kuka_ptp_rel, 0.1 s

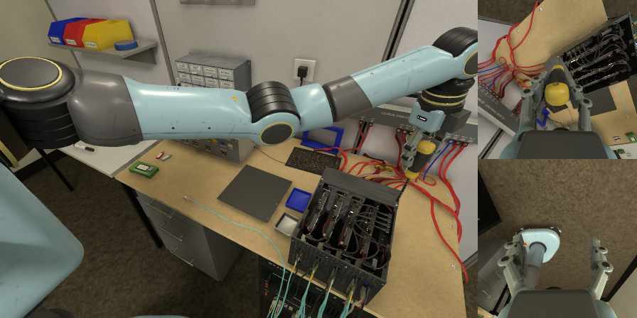R joints 29 0 83 0 -113 0, 507 -241 844, -6 0 -100, 0 -100 0, 104. L joints 67 42 40 17 -103 -69, 544 666 1056, 9 7 -99, -57 -81 -11, 31. Torso joints 481. Camera 423 132 1419, -42 63 -65, 86 51 -6

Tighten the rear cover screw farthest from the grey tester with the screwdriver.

L: PTP_REL {A1 -0.51, A2 0.04, A3 0.91, A4 0.19, A5 -0.50, A6 12.71}
L: GRIP(0.0)
